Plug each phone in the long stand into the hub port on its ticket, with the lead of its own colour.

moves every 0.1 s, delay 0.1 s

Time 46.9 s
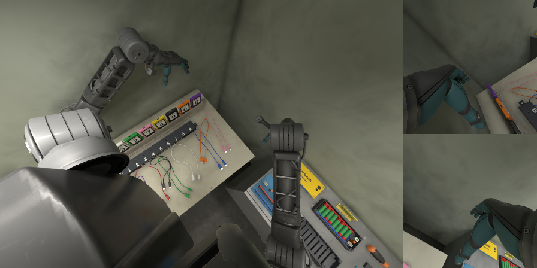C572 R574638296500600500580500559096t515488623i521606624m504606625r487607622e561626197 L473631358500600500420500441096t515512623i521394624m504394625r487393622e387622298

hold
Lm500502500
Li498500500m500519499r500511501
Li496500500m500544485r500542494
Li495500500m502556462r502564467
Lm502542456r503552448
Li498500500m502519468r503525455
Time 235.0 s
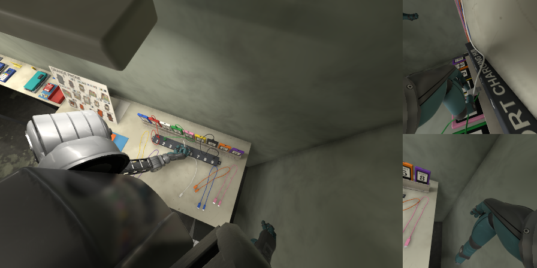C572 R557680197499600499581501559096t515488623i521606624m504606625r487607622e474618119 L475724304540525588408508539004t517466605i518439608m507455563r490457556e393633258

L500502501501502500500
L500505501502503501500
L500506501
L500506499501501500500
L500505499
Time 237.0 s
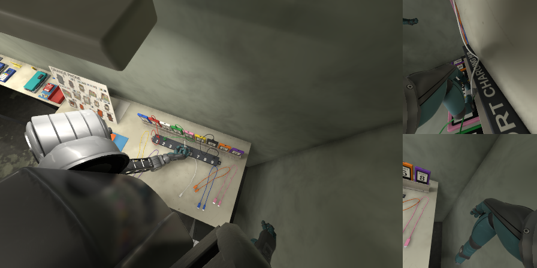C572 R557680197499600499581501559096t515488623i521606624m504606625r487607622e474618119 L475728304542524587409509542003t514465606i519439609m507455563r490457556e396635260

L495506500496496501500
L495506500495497501500
L494507500496499501500
L494506499499503501500
L493506498502506500500
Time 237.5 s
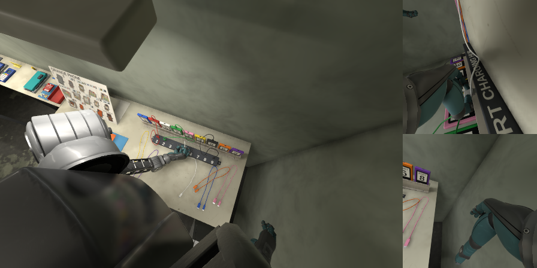C572 R557680197499600499581501559096t515488623i521606624m504606625r487607622e474618119 L475729304540528587409511539001t513464605i518440608m507455563r490457556e396635260

L493505498503507500500
L494506498501505501500
L494506499499502502500
L494506498498498502500
L494506498500495502500
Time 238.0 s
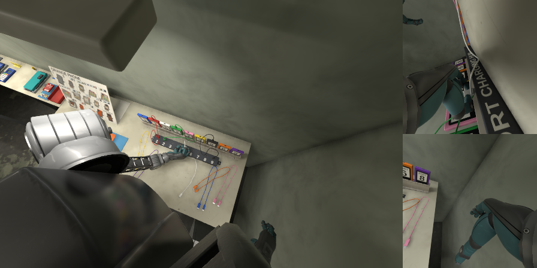C572 R557680197499600499581501559096t515488623i521606624m504606625r487607622e474618119 L475729304545527585411512543001t513464605i518440608m507455563r490457556e395635263

L494506498502496501500
hold
L494505498500502502500
L494505498500502502500
hold
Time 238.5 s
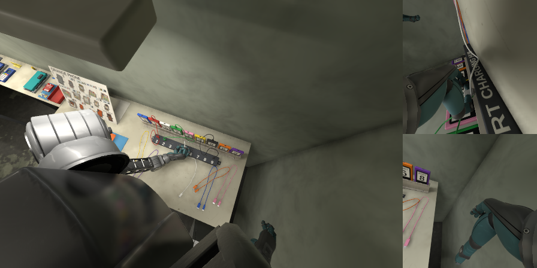C572 R557680197499600499581501559096t515488623i521606624m504606625r487607622e474618119 L475729304543525587410511541001t513464605i518440608m507455563r490457556e396635261

hold
hold
L494506498t507478485i505524483
L493508498499500502500
L492509498t507477485
L492509498498498503500i505524483
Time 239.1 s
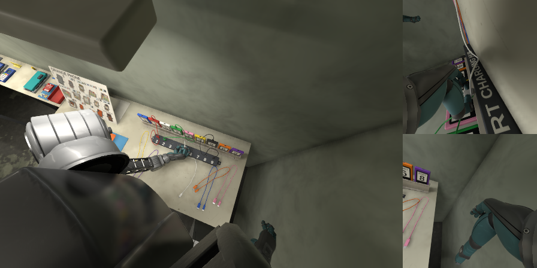C572 R557680197499600499581501559096t515488623i521606624m504606625r487607622e474618119 L475729304543525587410512541001t512463605i518439608m507455563r490457556e397636261

L491508498497496504500
L491508499496496505500
L491509499497499504500
L490508498499503502500
L490507498502507501500
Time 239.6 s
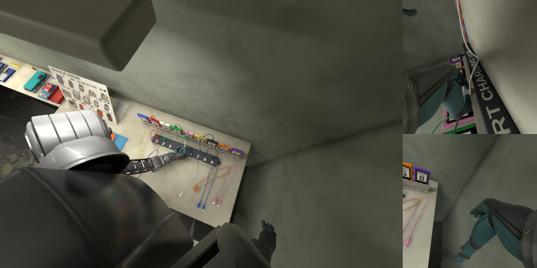C572 R557680197499600499581501559096t515488623i521606624m504606625r487607622e474618119 L475730304540530587408511538001t511463605i518439609m507455563r490457556e396635260

L490507498503508501500
L491507498501506502500
L491508499499502503500
L491507499499498503500
L491507498500495502500
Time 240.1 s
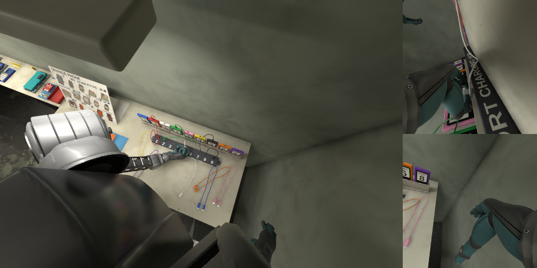C572 R557680197499600499581501559096t515488623i521606624m504606625r487607622e474618119 L474730304544529585410511543001t512463605i518438609m507455563r490457556e395635262

L491506499502496501500
L492507499
L492507499500502502500
hold
hold
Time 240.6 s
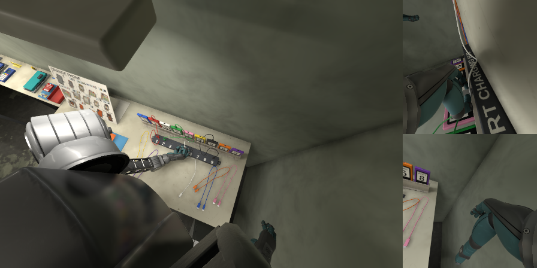C572 R557680197499600499581501559096t515488623i521606624m504606625r487607622e474618119 L474730304543527586410511541001t513463605i518438609m507455563r490457556e396636261

hold
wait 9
L491506499
L491507499
L490509499500500503500
L490509499498499503500
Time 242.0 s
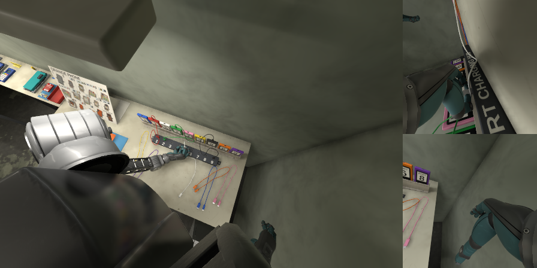C572 R557680197499600499581501559096t515488623i521606624m504606625r487607622e474618119 L474731304543527586410511541001t513463605i518438609m507455563r490457556e397636261

L489509500497497504500
L489509500496496504500
L488509500496497504500
L488508500498501503500
L488507500501505503500
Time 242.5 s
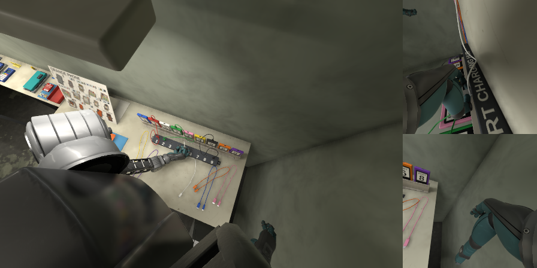C572 R557680197499600499581501559096t515488623i521606624m504606625r487607622e474618119 L474732304538533586408512536000t512462605i518437609m507455563r490457556e396635260

L489507500503507502500
L489508499503507502500
L489508499501504502500
L490508499498500503500i506528481
L490508499499497503500
